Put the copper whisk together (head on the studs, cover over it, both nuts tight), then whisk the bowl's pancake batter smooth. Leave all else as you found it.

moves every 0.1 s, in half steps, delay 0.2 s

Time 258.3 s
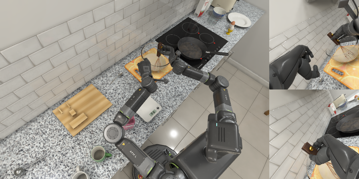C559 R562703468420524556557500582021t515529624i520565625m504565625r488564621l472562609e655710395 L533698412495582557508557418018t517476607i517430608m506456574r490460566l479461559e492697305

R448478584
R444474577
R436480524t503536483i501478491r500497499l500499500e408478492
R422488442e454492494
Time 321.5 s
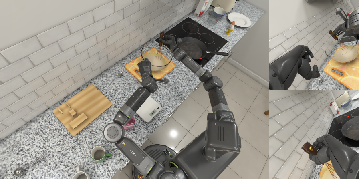C559 R577705488420524555557500582021t517528624i522565625m504564624r488562621l472562609e663714394 L535698412494582557507557418018t517476607i517430608m506456574r490460566l479461559e492697305

R376498362e435518513
R331498430e368510525
R336494515t504536484m501490496e343496520
R363496581e345486508
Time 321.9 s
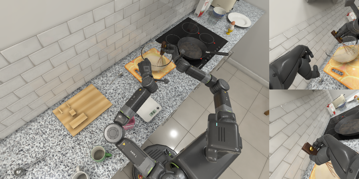C559 R565705462420524555557500582021t514528624i522565625m504565626r488564621l472562609e656717395 L534698412494582557507557418018t517476607i517430608m506456574r490460566l479461559e492697305

R428496603e391478501
R493496615e437474499
R536494625e458470499
R570494610e489476501
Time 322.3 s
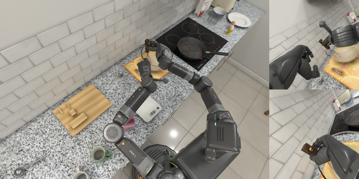C559 R543705478420525555557499582021t514528624i522564625m505565625r488565621l472562609e634713395 L533699412495582557508557418018t517476607i517430608m506456574r490460566l479461559e492697305

R626496567e572496506
R676496522e649512505
R657496461e668522492
R602494409e643520480
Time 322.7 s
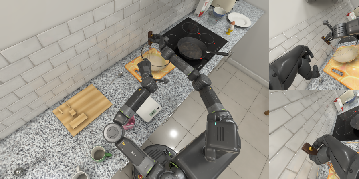C559 R559705496420525555557500582021t515528624i521565625m505564625r488564621l472562609e644711396 L533698412495582557508557418018t517476607i517430608m506456574r490460566l479461559e492697305

R554494375e615516473
R514496364e581508477
R430498356e499516497
R358498378e410518518
